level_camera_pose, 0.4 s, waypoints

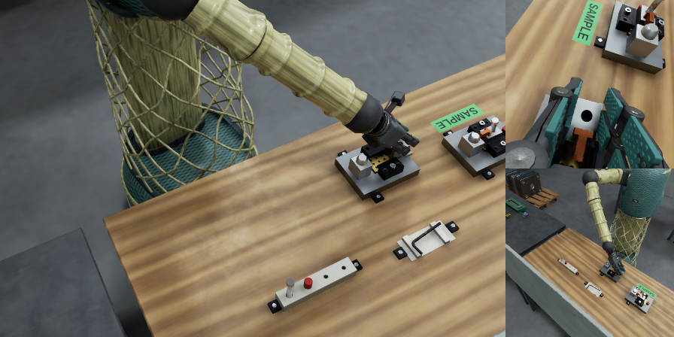R 360 1045 891, 59 75 31, 48 -1 -88, 30. Base. Camera 1123, 0 79 61, 100 0 0
R590761473559575531548499412030 B500500500

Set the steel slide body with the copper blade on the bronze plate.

R588761472559575531547499412000
